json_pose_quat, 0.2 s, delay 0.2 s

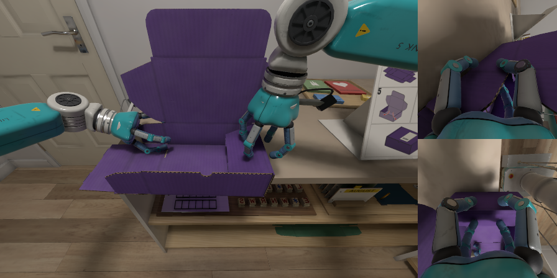R 396 -111 81, 1 3 -100, -69 73 1, 53, tips 0 -33 123, 33 0 123, 0 34 123, -35 0 124. L 475 119 40, 10 -91 -41, 50 -32 81, 46, tips 0 30 123, 30 0 123, 0 -29 123, -30 0 123. Base. Head 0 41. Camera 158 0 307, 75 0 -66, 0 -100 0
{"right": {"position": [0.396, -0.111, 0.081], "rotation": [0.011, -0.368, 0.930, 0.012], "gripper": 0.053, "thumb": [0.000, -0.033, 0.123], "index": [0.033, 0.000, 0.123], "middle": [0.000, 0.034, 0.123], "ring": [-0.035, 0.000, 0.124]}, "left": {"position": [0.475, 0.119, 0.040], "rotation": [0.533, 0.805, 0.242, -0.100], "gripper": 0.046, "thumb": [0.000, 0.030, 0.123], "index": [0.030, 0.000, 0.123], "middle": [0.000, -0.029, 0.123], "ring": [-0.030, 0.000, 0.123]}, "base": [0.000, 0.000, 0.000], "head": [0.000, 0.719]}

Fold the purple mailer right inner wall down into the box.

{"right": {"position": [0.399, -0.107, 0.033], "rotation": [-0.002, -0.355, 0.935, 0.002], "gripper": 0.047, "middle": [0.000, 0.028, 0.122]}, "left": {"position": [0.473, 0.119, 0.030], "rotation": [0.534, 0.803, 0.242, -0.104], "gripper": 0.067, "thumb": [0.000, 0.029, 0.123], "middle": [0.000, -0.052, 0.124]}}
